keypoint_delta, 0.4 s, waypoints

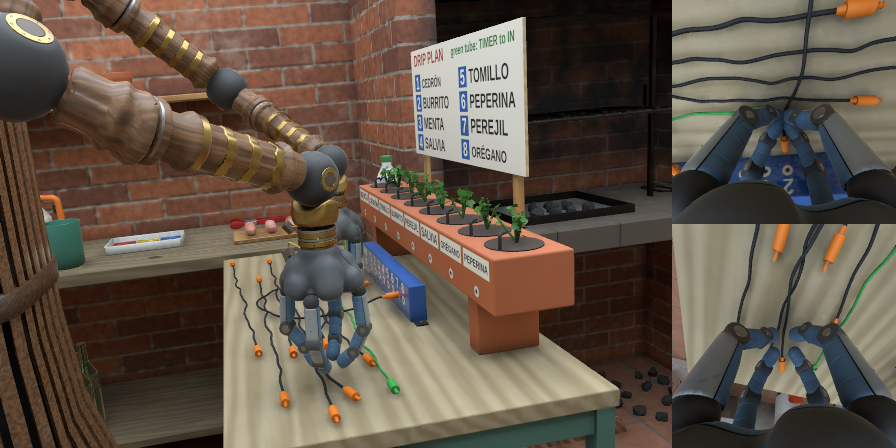R -46 392 889, 0 100 0, 97 0 -26, 26, tips 0 -22 179, 23 0 179, 0 23 179, -23 0 179. L -26 417 1359, 0 100 0, -76 0 65, 3, tips 0 11 177, 10 0 176, 2 -12 177, -11 1 177. Base. Camera 434, -2 20 98, 100 9 0

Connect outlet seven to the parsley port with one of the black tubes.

R500500500505501498496501501t500499500i500500500m500501500r500500500 L501499500482500515517500485t500512502i512500503m498489502r489498502 B500500500
